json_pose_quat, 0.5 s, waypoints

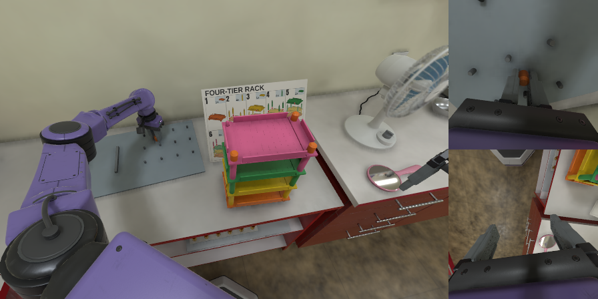R 400 -234 372, 0 0 -100, 56 83 0, 94. L 525 586 25, 0 0 -100, -20 98 0, 19. Base. Head 27 51. Camera 118 34 691, 56 28 -78, 45 -89 0
{"right": {"position": [0.400, -0.234, 0.372], "rotation": [0.001, -0.295, -0.956, -0.001], "gripper": 0.094}, "left": {"position": [0.525, 0.586, 0.025], "rotation": [0.001, 0.100, -0.995, -0.001], "gripper": 0.019}, "base": [0.000, 0.000, 0.000], "head": [0.465, 0.891]}

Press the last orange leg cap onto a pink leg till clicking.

{"left": {"position": [0.523, 0.572, 0.058], "gripper": 0.000}}
